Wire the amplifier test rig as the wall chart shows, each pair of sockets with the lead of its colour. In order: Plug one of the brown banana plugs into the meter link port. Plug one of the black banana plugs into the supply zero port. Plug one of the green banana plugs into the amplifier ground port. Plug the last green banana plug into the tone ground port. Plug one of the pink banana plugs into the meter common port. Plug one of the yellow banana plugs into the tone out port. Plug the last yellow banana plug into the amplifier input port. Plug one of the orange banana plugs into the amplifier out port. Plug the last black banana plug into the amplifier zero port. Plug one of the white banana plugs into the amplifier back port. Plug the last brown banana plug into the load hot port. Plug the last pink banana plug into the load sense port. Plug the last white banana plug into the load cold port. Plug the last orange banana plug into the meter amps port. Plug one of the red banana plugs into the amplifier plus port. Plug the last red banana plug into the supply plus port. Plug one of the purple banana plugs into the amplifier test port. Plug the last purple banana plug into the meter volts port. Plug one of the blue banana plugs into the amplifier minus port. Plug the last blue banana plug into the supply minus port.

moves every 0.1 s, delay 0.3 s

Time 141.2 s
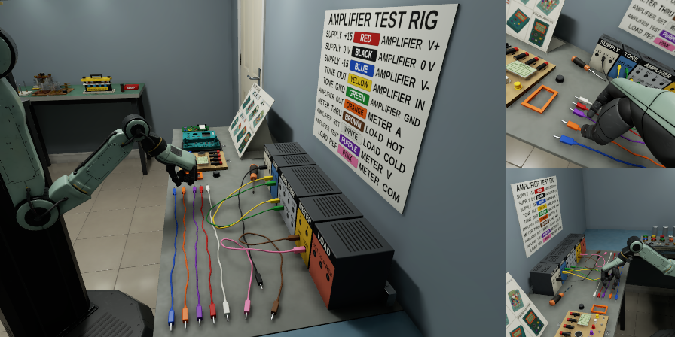C526 R440631487494598520599503514008t520537648i521575650m508552590r487549579e352621429

hold
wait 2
R498508507500501500500
R496517514500502500500
R495519515
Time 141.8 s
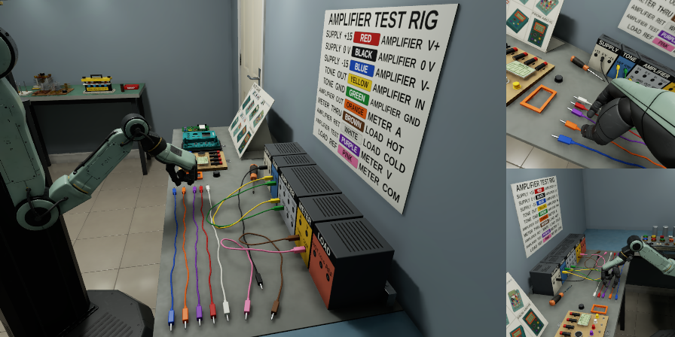C526 R440630486494598520599503514008t520537648i521575650m508552590r487549579e352621429

R496517511500501500500
R498515505
R500514501
R500509500
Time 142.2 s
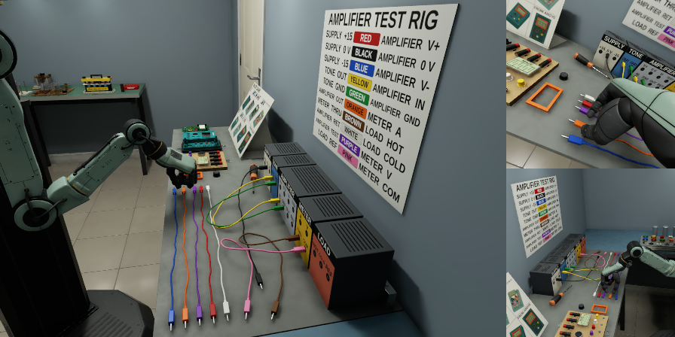C526 R438637491494598520599503512008t520537648i521575650m508552590r487549579e350621428

hold
Rt500502500i500497500
Rt500503500i501496500
Rt500503500
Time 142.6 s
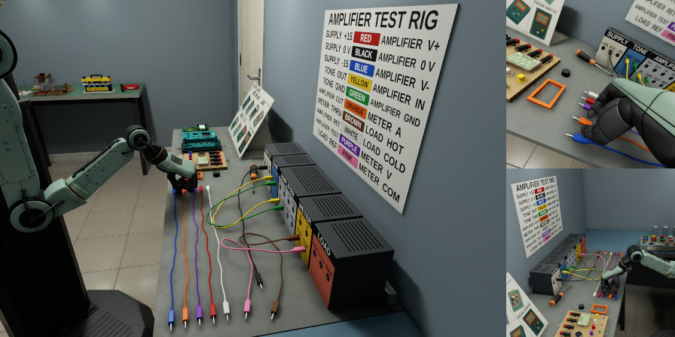C526 R438641492495598520599503512008t520537648i521575650m508552590r487549579e349621427

Rt500504500i501495500
Rt500504500i501495500
Ri501494500
Rt500504500i501492499
